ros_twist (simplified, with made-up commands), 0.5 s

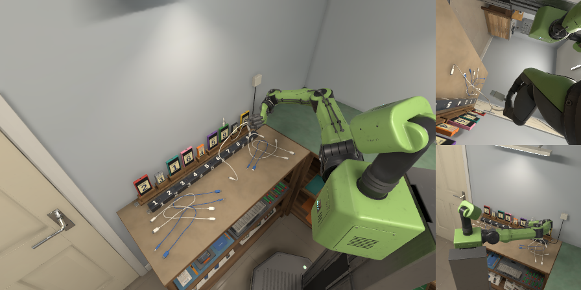R 408 -506 277, 85 41 -33, -41 91 8, 0, tips 17 38 107, 19 52 109, 7 45 62, -10 43 56. Base. Camera 336 386 1041, 18 -68 -72, -97 -23 -3

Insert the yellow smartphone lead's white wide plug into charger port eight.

twist: {linear: {x: 0.044, y: -0.144, z: -0.216}, angular: {x: -0.03, y: -0.09, z: -1.14}}
gripper: {position: 0.000}
thumb: {thumb_x: 0.000, thumb_y: 0.000, thumb_z: 0.000}
index: {index_x: 0.000, index_y: 0.000, index_z: 0.000}
middle: {middle_x: 0.000, middle_y: 0.000, middle_z: 0.000}
ring: {ring_x: 0.000, ring_y: 0.000, ring_z: 0.000}
cmd_vel: {linear: {x: 0.000, y: 0.000}, angular: {z: 0.000}}
